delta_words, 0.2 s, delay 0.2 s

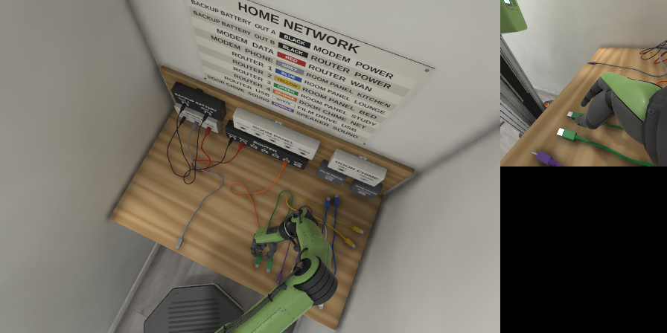R 29 1221 71, -19 79 -58, -96 -1 29, 11, tips 15 28 124, 16 66 126, 7 44 75, -10 40 66. Base. Camera 2063, -1 95 31, 100 1 0

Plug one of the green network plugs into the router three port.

R left 1 down 7 near 2 cw 1t501500500i500500500m500500500r500501499 B500500500
